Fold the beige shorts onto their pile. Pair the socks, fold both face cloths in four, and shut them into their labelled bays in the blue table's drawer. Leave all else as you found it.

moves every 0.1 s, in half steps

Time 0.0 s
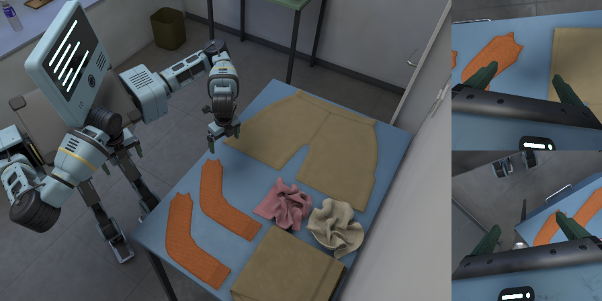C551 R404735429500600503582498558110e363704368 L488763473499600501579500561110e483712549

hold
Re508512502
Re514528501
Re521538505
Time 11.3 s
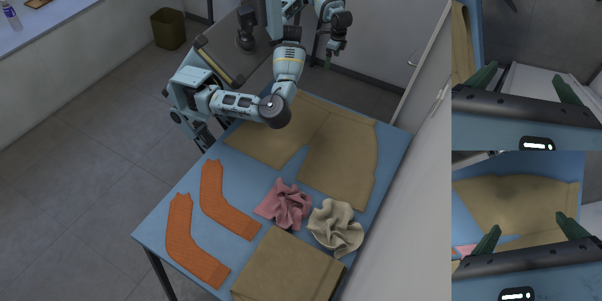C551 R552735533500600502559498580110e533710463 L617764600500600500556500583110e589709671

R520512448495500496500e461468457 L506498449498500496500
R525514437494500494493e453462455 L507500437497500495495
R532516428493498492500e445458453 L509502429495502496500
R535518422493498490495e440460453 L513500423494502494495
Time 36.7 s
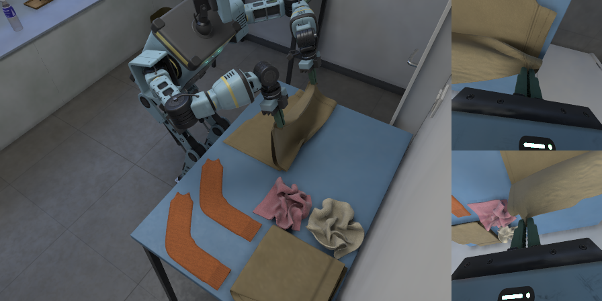C551 R541736472531593478557500582006e454707463 L589762559529594480557500582003e573713647

R464514522 L494508506497500495500
R460518526 L492510507495500496500
R456520528501500502500 L491512505495500496500
R457522530 L492514507497500495500
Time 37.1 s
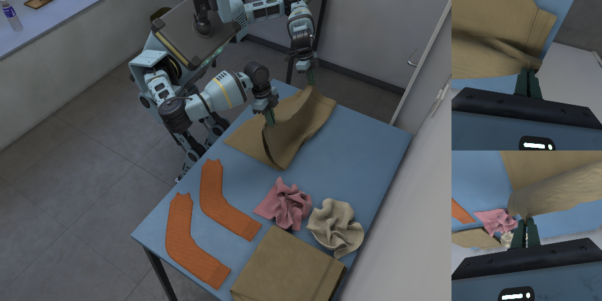C551 R534739476530593479557500582006e448709460 L588763560531592478557500582003e573714650

R457524530 L490512507497500495500
R458526527503500501500 L492512507497500495500
R458528527504500503500 L492514507497500495500
R460528526 L492514507495500496500
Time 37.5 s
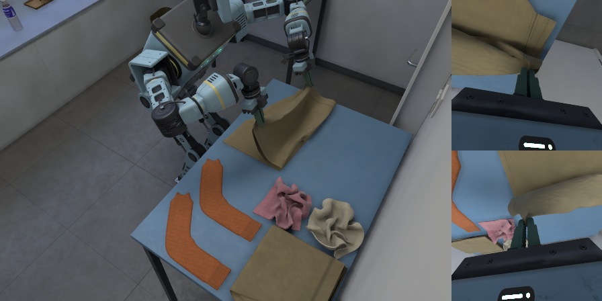C551 R524745483529593480557500582006e443711458 L586767562535590476557500582003e573715652

R461528525 L490514507495500496500
R463530524501500502500e478504494 L490514507497502495500
R463532524502500504500 L492514507497500495500
R463532524502500504500 L492516507497500495500
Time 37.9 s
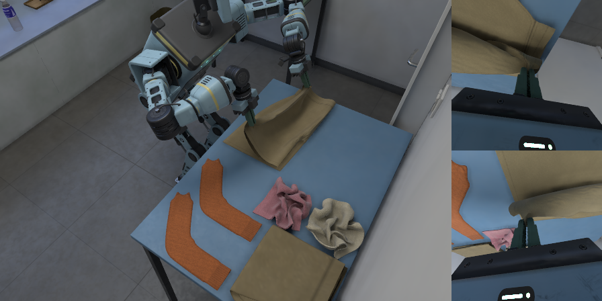C551 R517751488529594480557500582006e438713456 L584769563538588473558500582003e573717655

R465534524502500504500 L490516507497500495500
R466534521502500504500 L490516507497500495500
R466536521502500504500 L492516507495500496500
R466540521503500505500 L492516507495500496500
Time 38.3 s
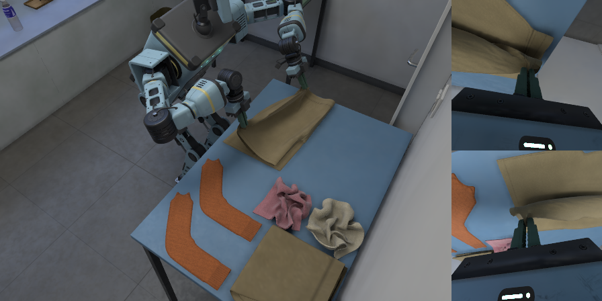C551 R509759493526595481557500582006e435716455 L582773565542586471557500582003e573719657

R468540520 L490518507497500495500
R468542520504500503500 L490518507498500496500e500518509
R468544520504500503500 L493518508498500496500e499516507
R469544519502500504500 L493518508497500495500e498506505
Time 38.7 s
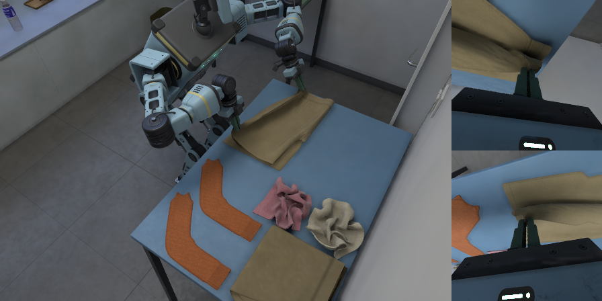C551 R503767497524596483557500582005e433721454 L581777566544584469558500582003e572722659

R472544520502500504495 L492518507497500495500e499502507
R473544517502500504500 L492518507497500495500e499502503
R475538513502500504500 L494516506e500498504
R481532510 L494512506498498496500e500498504
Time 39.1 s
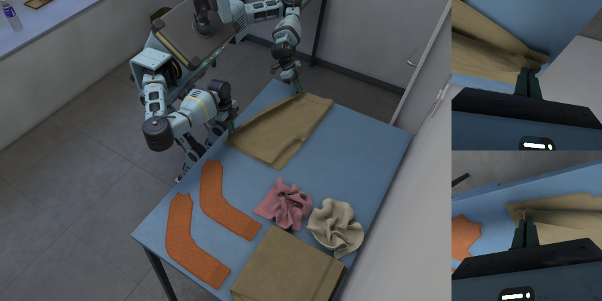C551 R497777502522596485557500582003e432725454 L579781568547582467558500582003e572722659

R486524508501500502500 L497510506
R490514503
R496506500
R499500498499500503500
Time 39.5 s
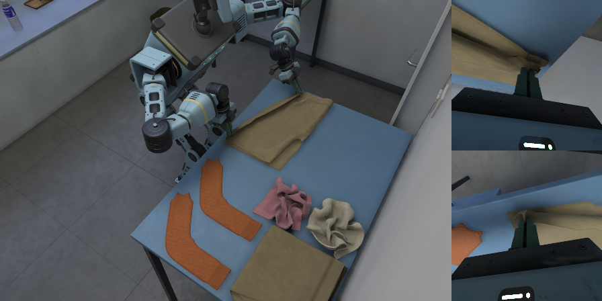C551 R495781503522596485557499582003e431727454 L578782568548581466557500582003e572722659

L503500501
hold
hold
R503494494 L504498500
R510484490498500501500 L507494496
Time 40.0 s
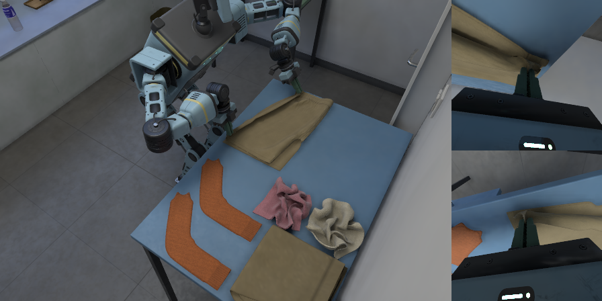C551 R495781503522597485557500582003e432726454 L578782568548581466557500582003e572722659

R519474485497500499500 L512488493
R526466481496500497500 L515484490501500502500
R533458477495500496500 L517480489
R539454475495500496500 L519478485504500503500
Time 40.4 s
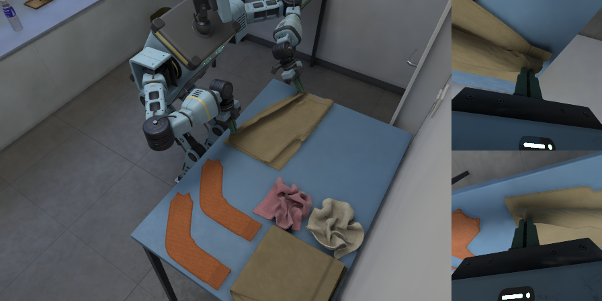C551 R500774499523596483557500582003e433723454 L580779566547582467558500582003e572720658

R540452474497500495500 L521478484
R542454473497500495500e511472503 L519478485
R542454473495500496500 L519478485501498502500
R542454473495500496500 L519478485502500504500
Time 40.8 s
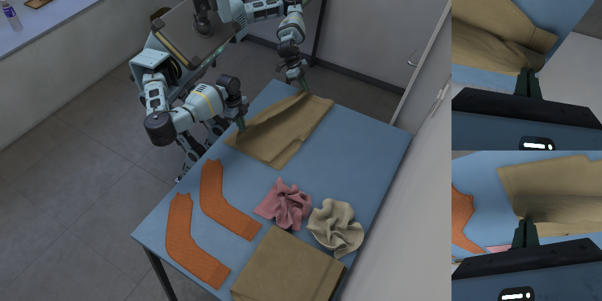C551 R509764493526595481557500582003e435718455 L585775563546583468557500582003e573717655

R542454473495500496500 L521478484502500504500
R542456473497500495500 L521480484502500504500
R544456472497500495500 L521478484
R546456471495500496500 L521478484501500502500
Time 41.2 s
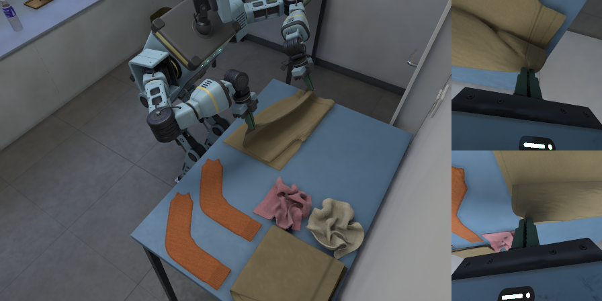C551 R518754487529593479557500582003e439715456 L589770559544584469557500582003e573715652

R550454466494500494500 L524476485502500504500
R555450463496500493500 L527476483504500503500
R556450461497500495500 L528474480504500503500e501492477
R558450460495500496500 L528476480e502500478
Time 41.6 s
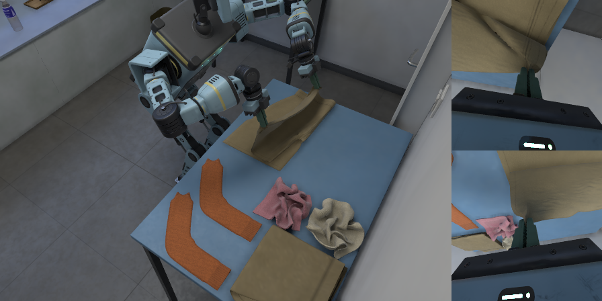C551 R529744479533592477557500582003e445711458 L595765556542586471557499582003e573712648

R555454463494500494500 L526478481501500502500e501498481
R549458469496500493500 L524480485502500504500e500494479
R539466475496500493500 L518482488502500504500e499492482
R526478481495500496500 L511488492
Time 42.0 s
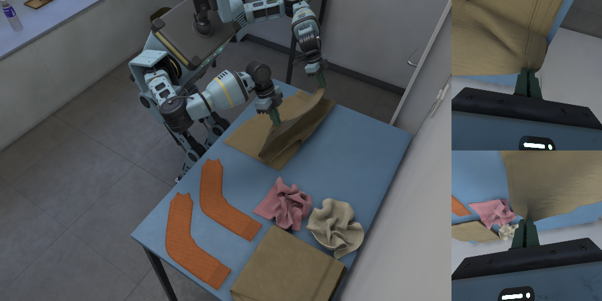C551 R539736473536590475557500582003e451708461 L599761552540587472557500582003e573711644

R510492493495500496500
R493504504 L498500501498500496500
R476518515499500498500 L490510507497500495500
R463528524499500498500 L482516512494500494500
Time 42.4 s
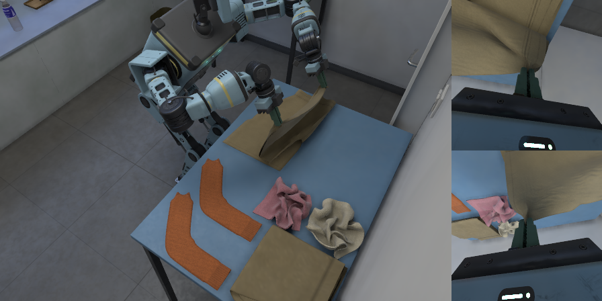C551 R539736473538588472557501582003e449708461 L600761552541586472557500582003e573711645

R454538532499500498500e465510485 L477520517494500494500
R447546536 L476522518496500493500
R443550538500500500500 L474526519496500493500
R443554538500500500500 L474526519496500493500
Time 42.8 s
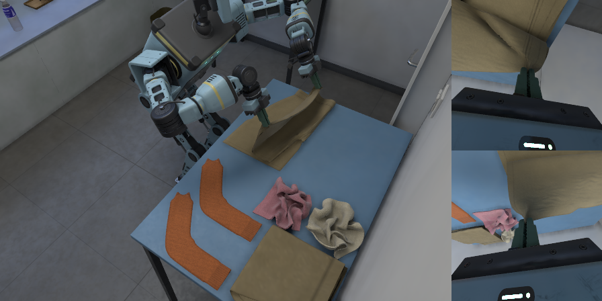C551 R528745480539587471557501582003e442712457 L594765556546583468557500582003e573713650

R447552536 L477526517495500496500
R454550532500500500500 L481524515495500496500
R461550528 L482524512496500493500
R464550526 L483524511497500495500
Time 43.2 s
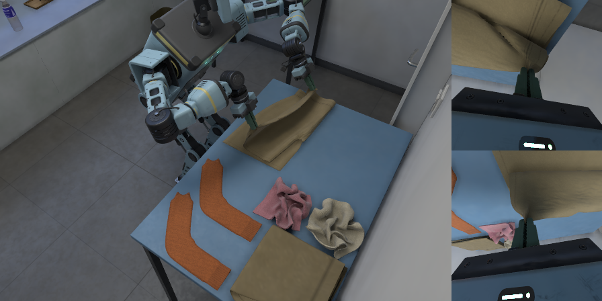C551 R518756487540587471557501582003e437717455 L590771559549580466557500582003e573716654

R465550524503500501500 L485524510497498495500
R467552523504500503500e486516496 L488524511497500495500
R468554522 L487526509497500495500
R470556521 L487526509495500496500
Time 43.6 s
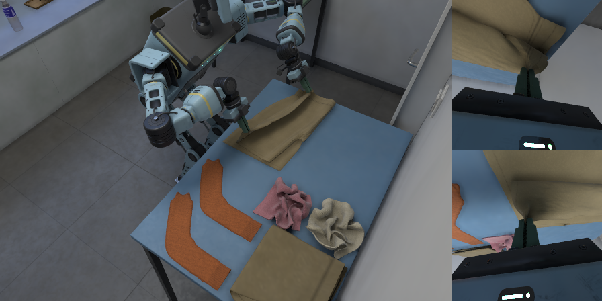C551 R512766492539588472557500582003e434721454 L587775561552578464557499582003e573719655

R473556517501500502500 L489526508495500496500e500524509
R476550515 L490522507497500495500
R480542513501500502500 L492518507498500496500
R485534510501500502500 L496514505
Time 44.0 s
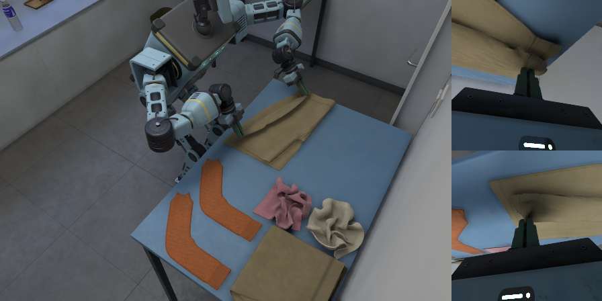C551 R506778496538588473557500582003e433727454 L584781563555575462557500582003e573723657

R490522507 L497512504499500498500
hold
R498502501
R499502498
hold
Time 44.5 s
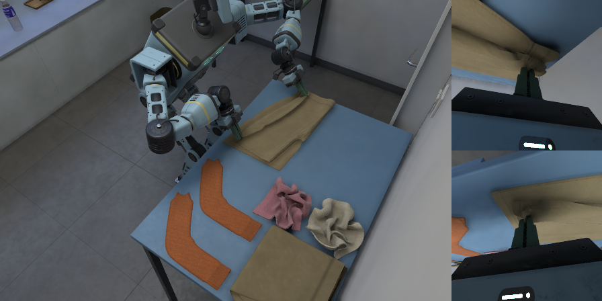C551 R505781497538588473557501582003e433728454 L584782563555574462557500582003e573723657

hold
Le499488494
Le500476496
Le500470491
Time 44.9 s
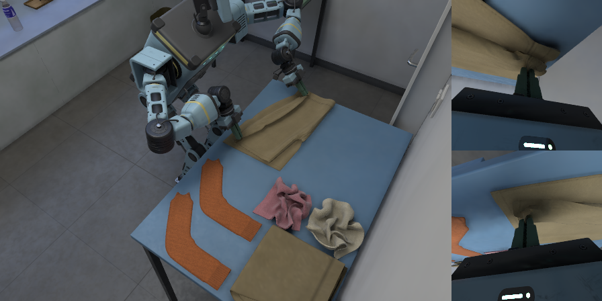C551 R505781496538589473557501582003e433728454 L584782564555574462557500582003e573721656

R504494498 L501498497
R510480493 L506486494
R517468489 L510482493
R523456483499500498500 L515474490
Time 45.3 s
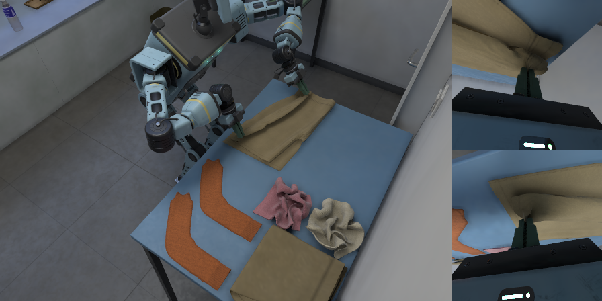C551 R507776495538588473557501582003e433726454 L585779562555574462557500582003e573717655

R528450480 L518470488499500498500
R533446477498500496500e506470503 L520468487
R537442476e509468504 L521468484
R536442474496500497500e509472504 L523468483e500492491
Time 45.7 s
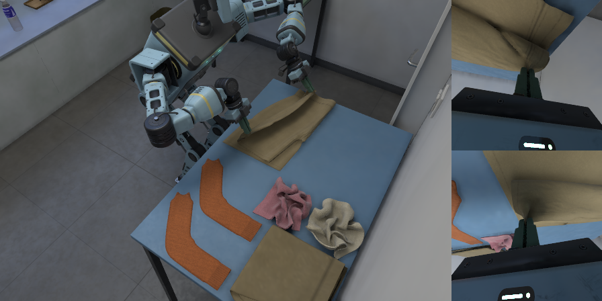C551 R514764490539588472557500582003e435720455 L590773559556574461557500582003e572714654

R536446474496500497500e512476505 L523470483499500498500e501498493
R538448473498500496500e513478507 L523470483
R539450472 L524472485
R541450471498500496500 L524472482497500499500
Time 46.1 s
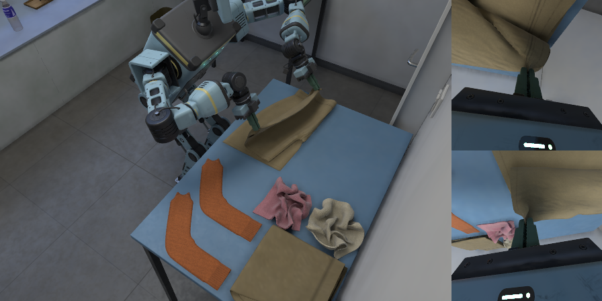C551 R522753484541587471557500582003e437716456 L595766555556573461557500582003e572713652

R542452473 L524472482
R541456471498500496500 L524476482
R543458470 L526478481
R543460470498500496500 L526480481499498498500
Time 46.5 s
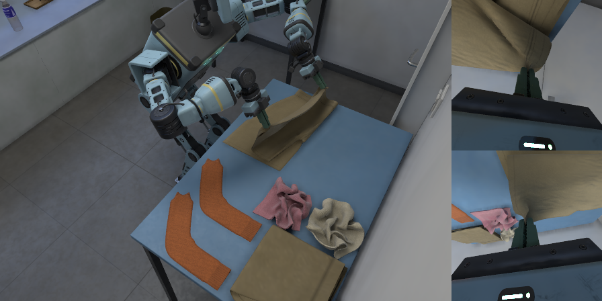C551 R531743478542586471557500582003e441712457 L600761551556572460557500582003e572710650

R545460469496500497500 L527480483
R545462469 L526482481
R545464469498500496500 L528482480
R545466466 L528484480
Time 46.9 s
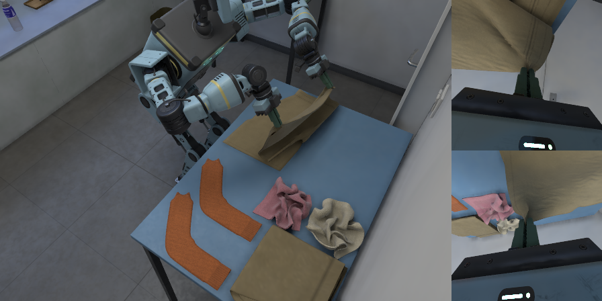C551 R541735471544585470557500582003e447710460 L606758547557572461557500582003e572709646

R549466464498500496500e529480516 L528484480
R549468464 L530484479
R551468463496500497500 L530486479
R551472463 L530488479
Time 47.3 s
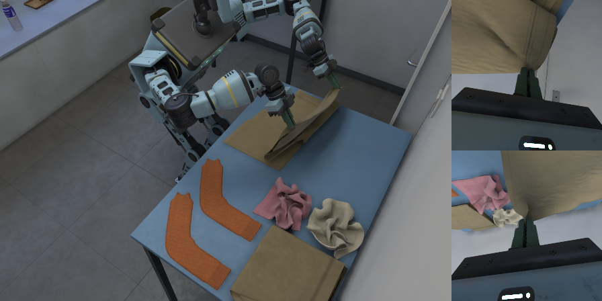C551 R550729464545584469557500582003e454706463 L612755543557572461557500582003e572707641

R552472462498500496500 L532488478e501506477
R554472462 L534488479
R552476462496502497500 L532492478
R548478467 L530490479e500510479
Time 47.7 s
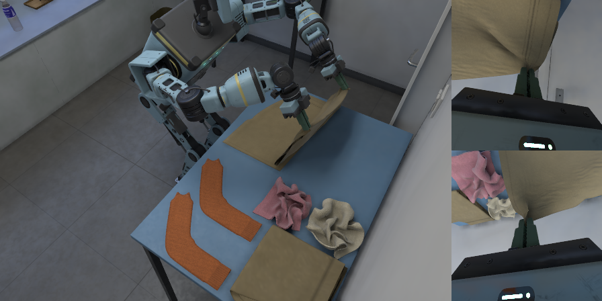C551 R563724455546583468557500582003e464704469 L620752538557572461557500582003e572708636

R539482472498500496500 L523494483e505530484
R531486477 L519496490e509550488
R519492485 L512500496e508544493
R508496493 L507500501
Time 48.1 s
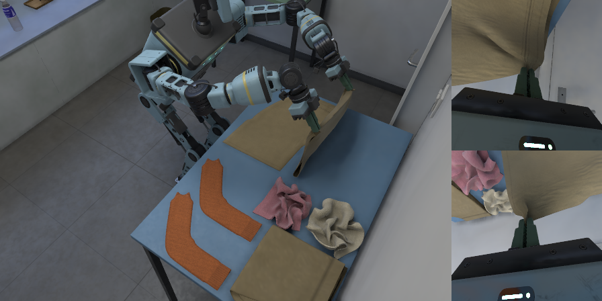C551 R568721451547582468557500582003e470703475 L623752536557572460557500582003e573716632

hold
hold
hold
R500500500
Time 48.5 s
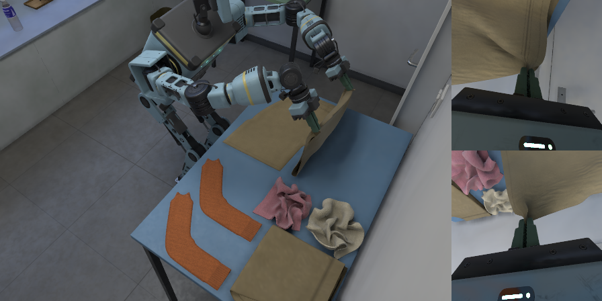C551 R568721451547582468557500582003e471703475 L623752536557572460557500582003e573716632

hold
L498500501
R491504505497500499500 L493504504
R482512512 L487510505
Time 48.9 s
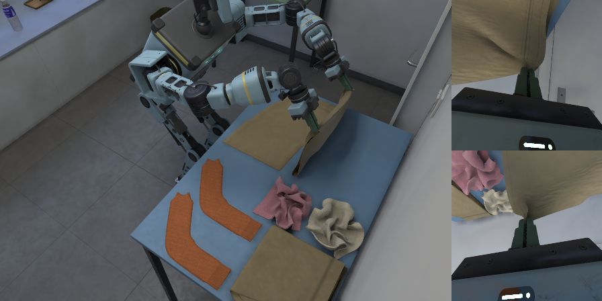C551 R567722452547582467557501582003e470703474 L622752536557572460557500582003e573716633

R471518518498500496500 L480516509
R465524524498500496500 L475522516500502500500
R460530526498500496500 L472524520
R457534530498500496500 L472524520
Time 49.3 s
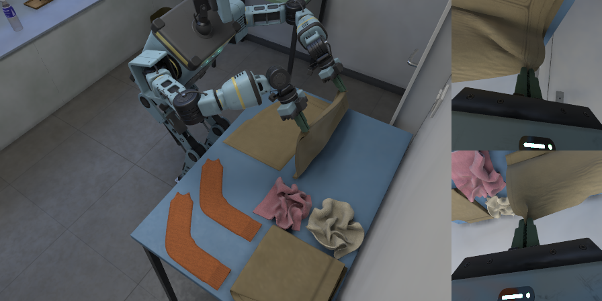C551 R560727457550579465557500582003e461706467 L617757540557572460558500582003e574718637

R455538531498500496500 L471524518
R457540530 L473524517
R459542529 L477524517
R460542526500500500500 L479522516501500502500e501516515
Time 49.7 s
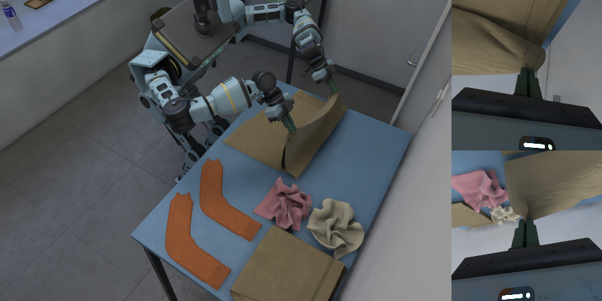C551 R551736463551578464557500582003e452710461 L611762543557572460558500582003e574719642

R461544525 L478520514
R461546525499500498500 L478520514
R462546527 L480518513
R462546527 L481520515
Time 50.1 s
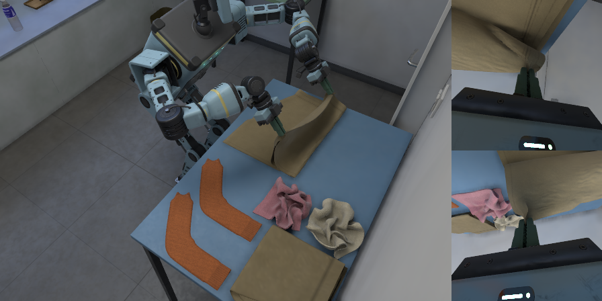C551 R543746469552577463558500582003e446715458 L607766546556572460558500582003e574722645

R460546526500500500500 L480520513
R460546526e475512491 L480520513
R461544525 L479518516e498486513
R461544528500500500500 L479518516
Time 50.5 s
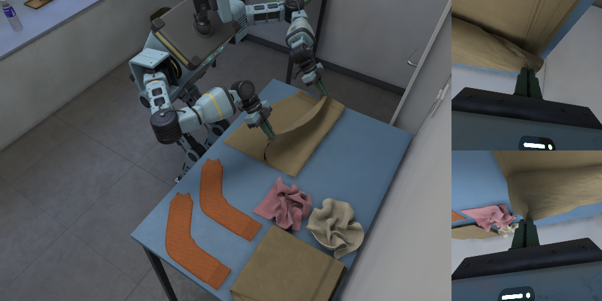C551 R534755474552577463558500582003e440718456 L602770550557572460558500582003e574722648

R459544529 L478518514
R460542526502500504500 L477524517
R460540526503500505500 L477520517
R459540529503500505500 L476520518
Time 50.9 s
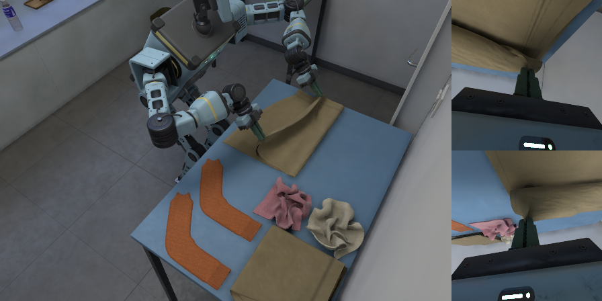C551 R526764481551578464558501582003e436721455 L597774553556572460558500582003e574722650

R459542529505500504500 L475518516
R458540527505500504500 L476520518
R458540527503500505500 L476520518e499490510
R459540529503500505500 L476520518
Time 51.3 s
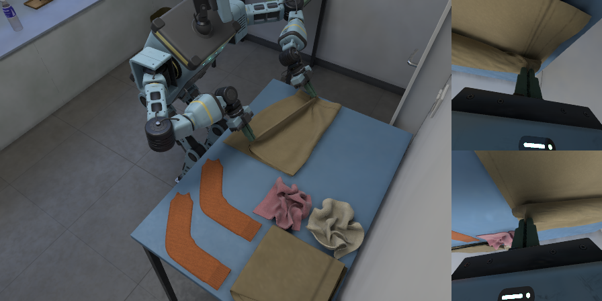C551 R517773487548581466558500582003e433725454 L592779557556572460558500582003e574723653

R461538528503500505500 L476516515
R465532524503500505500 L478516514
R472526520 L484512513
R478520514502500504500 L487510509
